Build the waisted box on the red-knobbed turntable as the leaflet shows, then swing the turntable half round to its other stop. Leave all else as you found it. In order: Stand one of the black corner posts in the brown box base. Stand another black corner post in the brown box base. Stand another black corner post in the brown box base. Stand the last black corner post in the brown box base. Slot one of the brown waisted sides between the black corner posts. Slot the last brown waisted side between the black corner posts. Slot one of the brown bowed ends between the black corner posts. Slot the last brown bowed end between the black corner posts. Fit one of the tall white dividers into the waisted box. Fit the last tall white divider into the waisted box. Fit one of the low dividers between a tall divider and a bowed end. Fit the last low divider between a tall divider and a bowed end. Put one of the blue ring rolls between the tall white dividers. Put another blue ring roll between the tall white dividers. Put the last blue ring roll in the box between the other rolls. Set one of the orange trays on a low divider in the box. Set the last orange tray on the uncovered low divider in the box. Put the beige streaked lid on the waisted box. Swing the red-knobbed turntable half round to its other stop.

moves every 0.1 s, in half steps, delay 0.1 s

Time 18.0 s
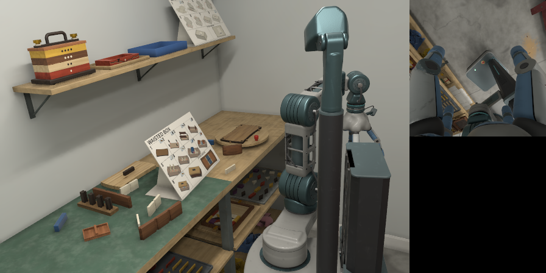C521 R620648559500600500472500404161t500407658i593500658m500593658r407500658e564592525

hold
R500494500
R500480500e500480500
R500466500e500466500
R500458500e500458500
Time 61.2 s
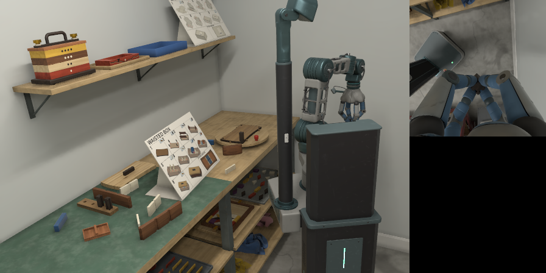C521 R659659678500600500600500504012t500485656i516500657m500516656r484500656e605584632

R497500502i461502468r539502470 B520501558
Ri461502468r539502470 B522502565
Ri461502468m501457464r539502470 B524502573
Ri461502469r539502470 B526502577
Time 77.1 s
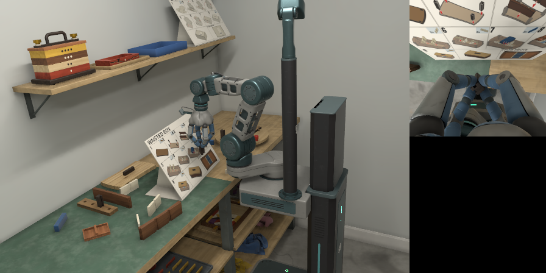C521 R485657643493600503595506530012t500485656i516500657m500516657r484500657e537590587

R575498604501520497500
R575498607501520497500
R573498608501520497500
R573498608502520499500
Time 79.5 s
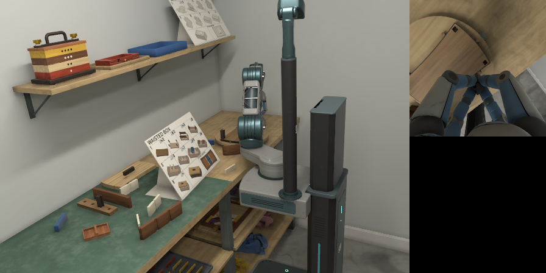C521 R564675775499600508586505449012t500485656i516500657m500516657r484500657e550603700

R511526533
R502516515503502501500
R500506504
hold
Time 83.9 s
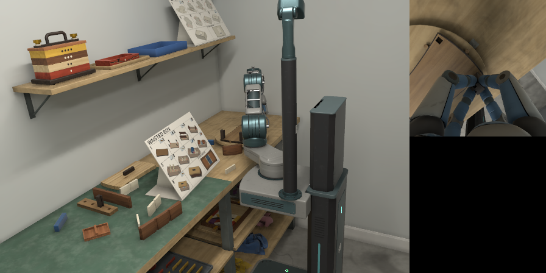C521 R564681780503600502585498447012t500484656i516500657m500516657r484500657e550610708

R500502500
hold
R500500500499500498500
R500496500
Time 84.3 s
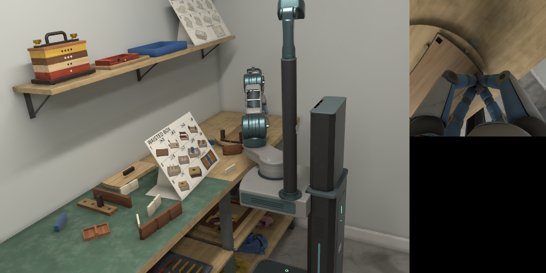C521 R564681780504600502585498447012t500484656i516500657m500516657r484500657e550610708

R500494500
hold
R500496500
hold
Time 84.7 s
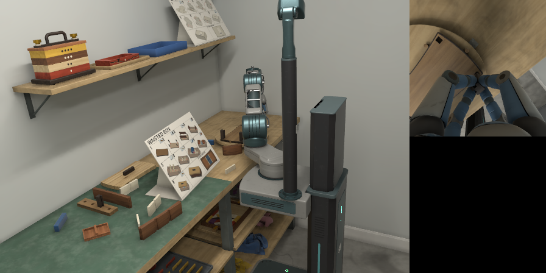C521 R565681780504600502585498447012t500484656i516500657m500516657r484500657e550610708

hold
Rt500524485i458501464r541501466
hold
R500502500
R501504502
R500508500
R500510500
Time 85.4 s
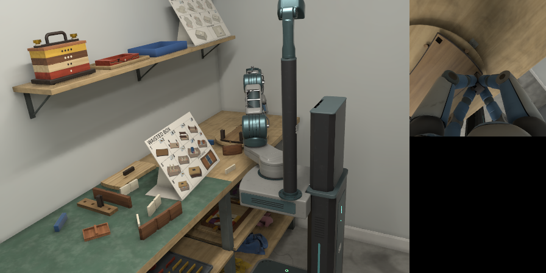C521 R565681780504600502585497447013t500484656i516500657m500516657r484500657e550611708

R500510500
R500514500
R500518500
R498500501
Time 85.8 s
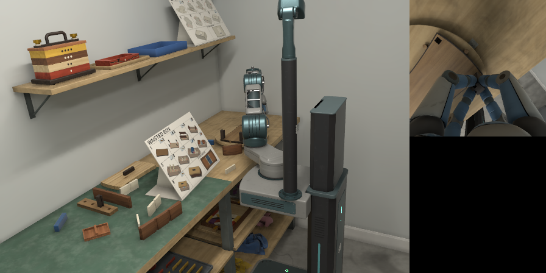C521 R565682780504600502585498447012t500484656i516500657m500516657r484500657e550611708

hold
R501502502
hold
hold
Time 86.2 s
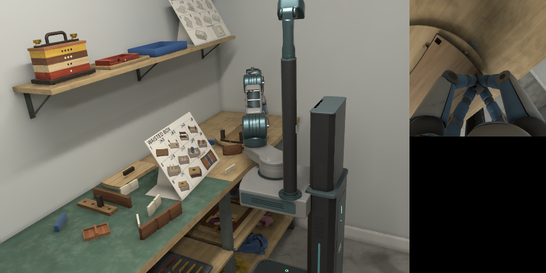C521 R565682780504600502585498447013t500484656i516500657m500516657r484500657e550611708

hold
R499498498
R497496499
hold
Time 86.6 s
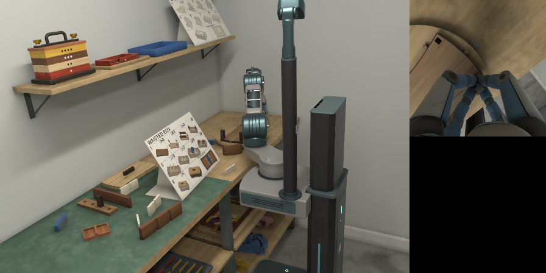C521 R564681780504600502585498447013t500484656i516500657m500516657r484500657e550611708

R500498500
hold
Rt500524486i458501464m501456460r541501466
hold
hold
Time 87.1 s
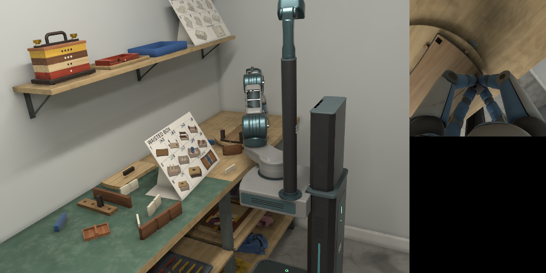C521 R565681780504600502585497447013t500484656i516500657m500516657r484500657e550611708

hold
R500502500
R500506500
R500510500
R500510500
R500512500
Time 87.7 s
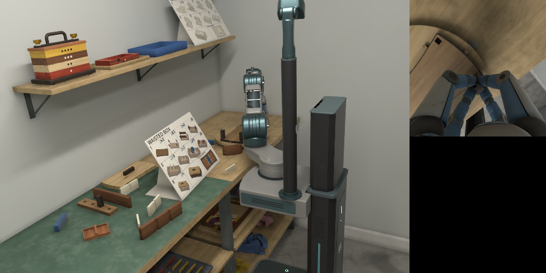C521 R564682780504600502585498448013t500484656i516500657m500516657r484500657e550611708

R500512500
R501510497
hold
R500504500
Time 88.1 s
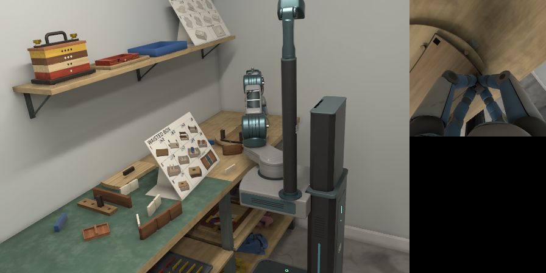C521 R565684780504600502585498447013t500484656i516500657m500516657r484500657e550611708

R500504500498498501500
hold
hold
R500500500500500500500
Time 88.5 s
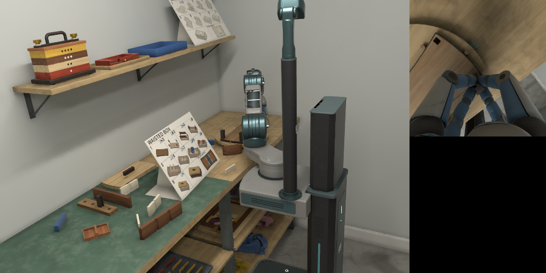C521 R565684780504600502585498448013t500484656i516500657m500516657r484500657e550611708

hold
hold
hold
Rt500521488i462500470m501460467r536500472
Rt500509496i482500490m500481489r517500491
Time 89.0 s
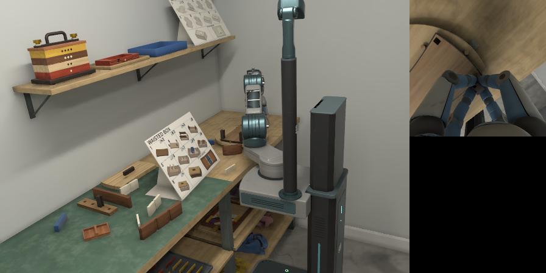C521 R565684780503600502585498448013t500484656i516500657m500516657r484500657e550611708

Rt500499500i501500500m500501500r499500500
Rt500497500i503500500m500503500r497500500
Rt500496500i504500500m500504500r496500500
hold
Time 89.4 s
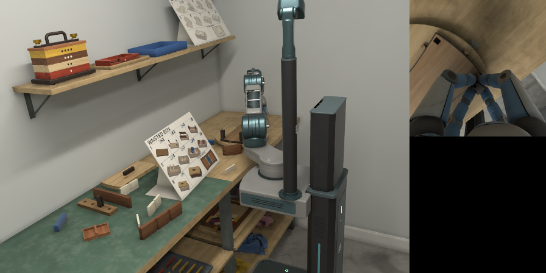C521 R565684780503600502585498448020t500481657i519500657m500519657r481500657e550611708

hold
Rt500499500i502500500m500502500r498500500
Rt500498500i502500500m500502500
R500486500
R498470497t500498501i502500500m500502500r498500500
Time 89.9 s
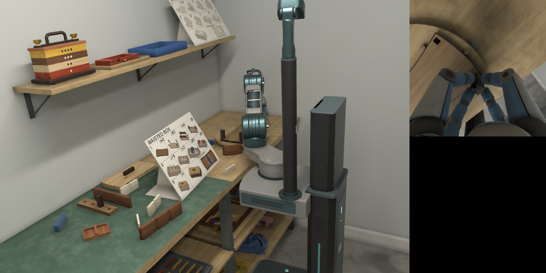C521 R565683780504600502585498448026t500478657i522500657m500522657r478500657e550611708

R488458472498492501500
R473454441498480501500
R459454413498472501500
R451456396498468501500
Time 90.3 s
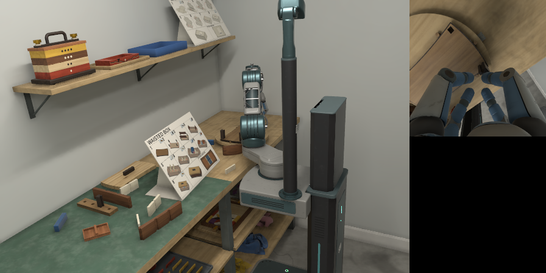C521 R559674770503600502591498459028t500477658i523500657m500524657r476500657e546601698

R450460392497464502500
R450462392498464504500
R448462391498464504500
R448462391497464502500
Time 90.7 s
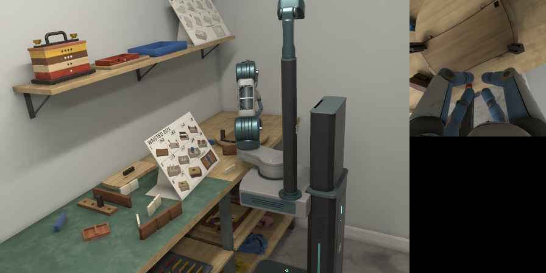C521 R549666747500600502599500483028t500477658i523500657m500524657r476500657e537589675

R448466391497464502500
R445470391498464504500
R443474392498462504500
R442478390498462504500
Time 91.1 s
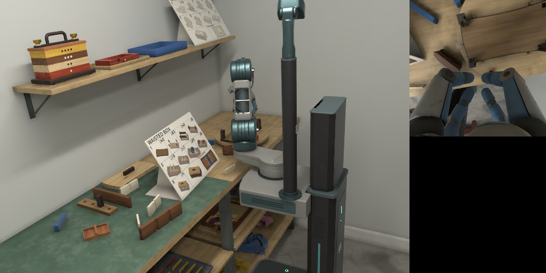C521 R537659724498600502599502510028t500477658i523500657m500524657r476500657e530583652

R441482391499462503500
R439486392499464503500
R436492391499462503500
R436496391498462504500
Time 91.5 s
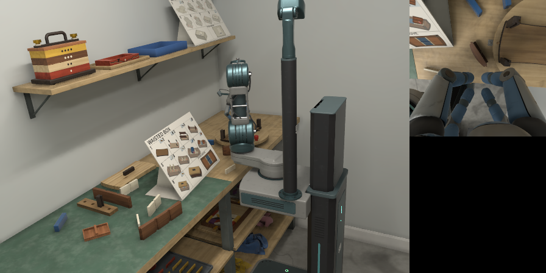C521 R524656701496600502593503537028t500477658i523500657m500524657r476500657e524584629

R434498392498462504500
R434498392499462503500
R434500395499462503500
R434500395499462503500
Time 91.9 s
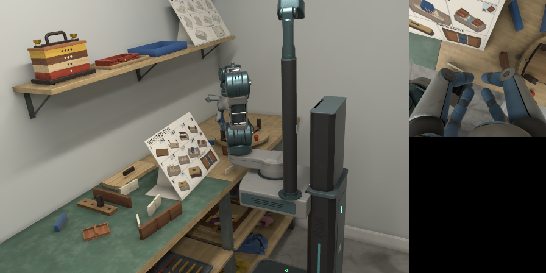C521 R510656679493600501579505561028t500477658i523500657m500524657r476500657e523589607

R432500396500462504500
R429500396500462504500
R428500397500462504500
R426500398500462504500
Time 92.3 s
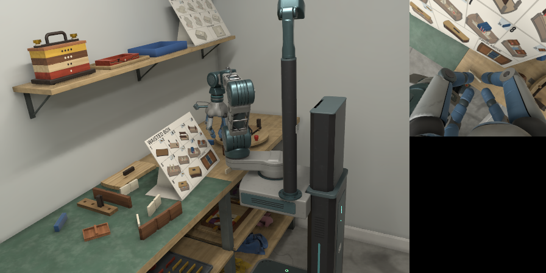C521 R496656657491600500560505580028t500477658i523500657m500524657r476500657e526592591

R426502398500462504500
R424502399503462505500
R422502402503462505500
R422500402503462505500
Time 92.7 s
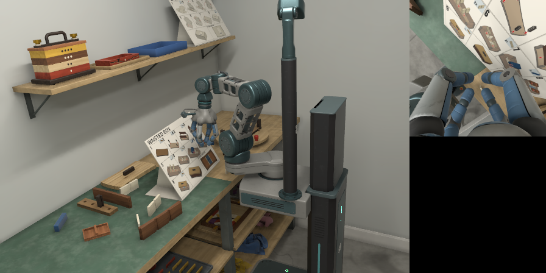C521 R480656636489599500535504593028t500477658i523500657m500524657r476500657e540591588

R419500402503462505500
R419500402503464505500
R418500405503464505500
R417500406503462505500
